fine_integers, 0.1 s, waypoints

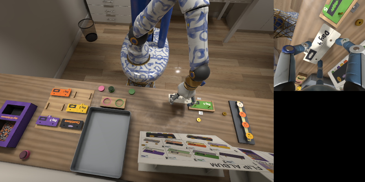R 345 270 87, 0 -2 -100, 100 -2 0, 79, tips 0 -33 147, 46 29 146, -46 29 146. Base. Camera 671 71 746, -47 -7 -88, -11 99 -2
34451,27047,8658,22268,21905,-232,7880,0,-3275,14662,4648,2949,14640,-4572,2948,14645,0,0,0

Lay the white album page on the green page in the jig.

34342,38463,8547,22264,22132,-176,6394,0,-2716,14508,4707,2703,14650,-4603,2649,14652,38,-14,6
